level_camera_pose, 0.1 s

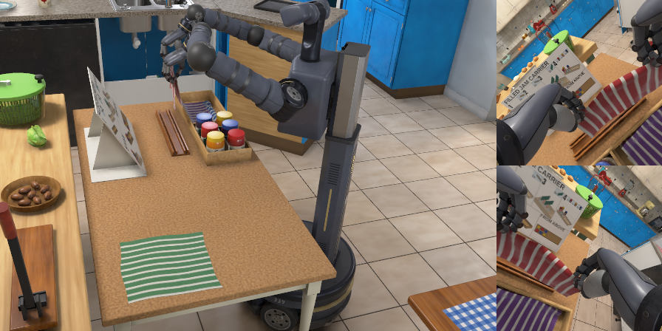R -279 792 2105, 1 100 -6, -96 -1 -26, 0, tips 15 43 122, 21 55 125, 4 54 124, -12 51 122, -27 52 109. L -246 794 1930, -1 100 7, 100 0 10, 0, tips 16 -46 121, 21 -58 125, 4 -57 124, -12 -54 121, -27 -57 109. Base. Camera 1035, 3 52 85, 100 -5 0
R430698776501600494404499474000t500500500i500500500m500500500r500500500l500500500 L438699733499600507600500510000t500500500i500500500m500500500r500500500l500500500 B500500500

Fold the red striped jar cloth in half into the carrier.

R428702779501600494406499467000t502509496i499492497m500499500l500501500 L439703735498600507599500517000t501493497i499508497
